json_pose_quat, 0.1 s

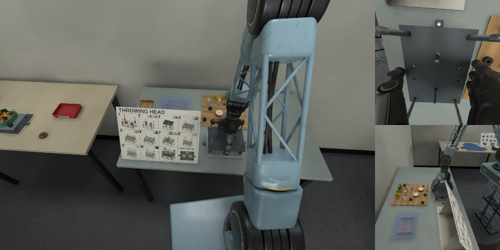R 539 -87 897, 0 -1 -100, 98 -18 0, 152, tips 0 -92 176, 30 89 178, 0 89 178, -30 89 178. Base. Camera 15 194 1714, 61 -8 -79, -12 -99 0
{"arm": {"position": [0.539, -0.087, 0.897], "rotation": [0.001, 0.769, 0.639, -0.003], "gripper": 0.152, "thumb": [0.000, -0.092, 0.176], "index": [0.030, 0.089, 0.178], "middle": [0.000, 0.089, 0.178], "ring": [-0.030, 0.089, 0.178]}, "base": [0.000, 0.000, 0.000]}

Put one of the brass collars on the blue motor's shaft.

{"arm": {"position": [0.538, -0.087, 0.914]}}
